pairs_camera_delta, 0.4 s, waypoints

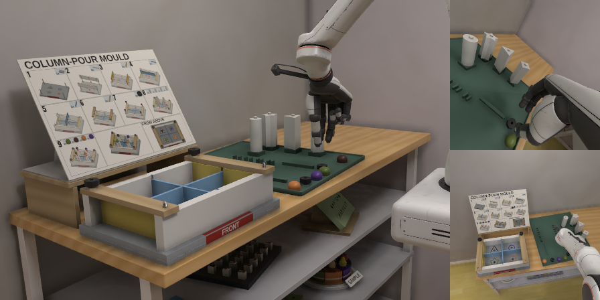R 279 -36 1475, 3 97 24, 48 -22 85, 37, tips 21 37 177, 33 96 178, 9 96 178, -14 57 94, -30 56 85. Base. Camera 426, -4 -97 -23

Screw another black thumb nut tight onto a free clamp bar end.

position x=+2 y=+47 z=+11 rotation rx=+0.5 ry=+27.5 rz=+6.5 grip=+1 thumb thumb_x=+0 thumb_y=+0 thumb_z=+0 index index_x=+0 index_y=+0 index_z=+0 middle middle_x=+0 middle_y=+0 middle_z=+0 ring ring_x=+0 ring_y=+0 ring_z=-1 little little_x=+0 little_y=+0 little_z=+0 | base forward=+0 left=+0 turn_left=+0.0
